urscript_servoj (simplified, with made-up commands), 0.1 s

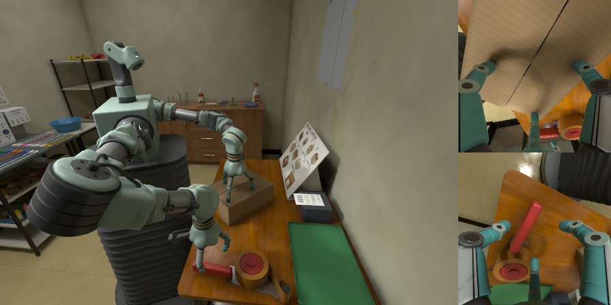R joints 26 103 -62 137 -120 60 143, 223 -417 87, 3 12 -99, 50 86 12, 90, tips 0 -52 147, 46 27 146, -46 27 147. L joints 78 -11 -88 84 -140 114 48, 394 -161 118, 0 0 -100, 99 -15 0, 136, tips 0 76 146, 65 -39 146, -65 -38 147. Torso joints 348. Base. Camera 182 -881 662, 23 87 -44, 96 -27 -3
right: servoj([0.4462, 1.8044, -1.0771, 2.3877, -2.0899, 1.0487, 2.5010])
right: rq_move(94)
right: set_thumb([0.000, -0.052, 0.147])
right: set_index([0.046, 0.027, 0.146])
right: set_middle([-0.046, 0.027, 0.147])
left: servoj([1.3547, -0.1838, -1.5371, 1.4747, -2.4403, 1.9823, 0.8426])
left: rq_move(11)
left: set_thumb([0.000, 0.076, 0.146])
left: set_index([0.065, -0.039, 0.146])
left: set_middle([-0.065, -0.038, 0.147])
set_torso([0.348])
set_base([0.000, 0.000, 0.0000])

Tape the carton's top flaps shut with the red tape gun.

right: servoj([0.4462, 1.8033, -1.0752, 2.3858, -2.0876, 1.0509, 2.4983])
right: rq_move(96)
right: set_thumb([0.000, -0.039, 0.147])
right: set_index([0.044, 0.026, 0.146])
right: set_middle([-0.056, 0.033, 0.147])
left: servoj([1.3406, -0.1808, -1.5447, 1.4754, -2.4489, 1.9736, 0.8502])
left: rq_move(12)
left: set_thumb([0.000, 0.073, 0.146])
left: set_index([0.066, -0.038, 0.146])
left: set_middle([-0.067, -0.036, 0.147])
set_base([0.000, 0.000, -0.0003])
